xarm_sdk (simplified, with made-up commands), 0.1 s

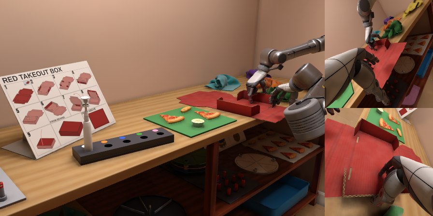R 704 -188 907, -11 -18 -98, 55 81 -21, 44, tips 12 8 133, 17 90 135, 6 47 80, -11 44 72. L 512 33 945, 15 -13 -98, -72 67 -20, 104, tips 9 10 133, 24 -112 135, 6 -113 135, -12 -113 131. Base. Camera 175 1434 1360, 55 -78 -30, -82 -58 0
right.set_servo_cartesian([704.4, -188.0, 906.6, -167.8, 0.3, 146.0])
right.set_gripper_position(361)
right.move_thumb(11.7, 8.0, 133.4)
right.move_index(16.7, 89.5, 134.9)
right.move_middle(6.5, 47.1, 80.0)
right.move_ring(-10.7, 43.7, 71.6)
left.set_servo_cartesian([512.1, 33.0, 944.5, -168.4, 0.6, -132.9])
left.set_gripper_position(850)
left.move_thumb(8.7, 10.4, 132.9)
left.move_index(24.4, -112.1, 134.7)
left.move_middle(6.3, -112.9, 135.1)
left.move_ring(-11.7, -112.7, 130.9)
base.move(0.0, 0.0, 0.0)

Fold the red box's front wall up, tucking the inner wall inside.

right.set_servo_cartesian([701.7, -190.2, 888.4, -164.9, 0.0, 145.8])
right.set_gripper_position(425)
right.move_thumb(11.7, 10.7, 133.6)
right.move_index(15.7, 109.9, 133.0)
right.move_middle(6.4, 47.2, 80.1)
right.move_ring(-10.3, 43.7, 71.0)
left.set_servo_cartesian([483.4, 10.4, 919.5, -162.7, 0.6, -127.3])
left.move_thumb(8.2, 10.4, 132.9)
left.move_middle(6.3, -113.0, 135.1)
left.move_ring(-11.7, -112.8, 130.9)
base.move(-0.1, -0.1, 0.0)
